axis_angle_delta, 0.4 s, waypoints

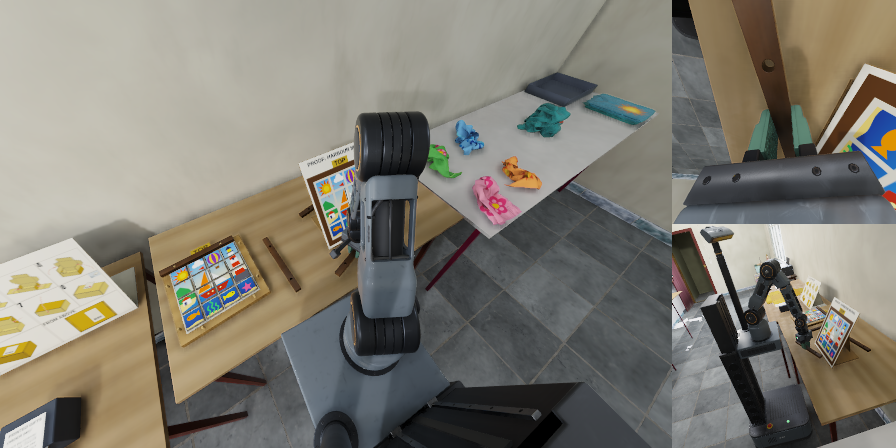R 331 -132 50, 0 -1 -100, 92 40 0, 20. Base. Camera 5 130 753, 53 -29 -80, -48 -88 0

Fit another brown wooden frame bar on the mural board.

position: 2.4 15.1 1.9; rotation: 0.08 -0.01 -1.00 6.4; gripper: 1.1
base: 0.0 0.0 0.0
